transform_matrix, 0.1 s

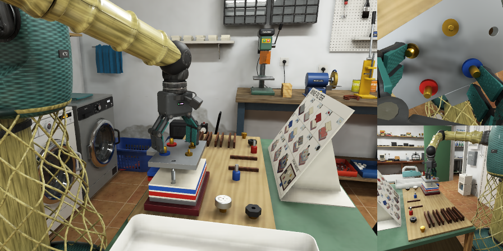R 657 -254 1016, 0 -1 -100, -74 -67 1, 98. Base. Camera 793 -949 1266, -14 95 -27, 99 14 0
matrix: 0.672 -0.740 0.000 0.657 -0.740 -0.672 -0.010 -0.254 0.007 0.007 -1.000 1.016; gripper: 0.098
base: 0.000 0.000 0.000

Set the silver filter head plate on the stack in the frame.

matrix: 0.668 -0.744 -0.005 0.658 -0.744 -0.668 -0.005 -0.254 0.000 0.007 -1.000 1.007; gripper: 0.080
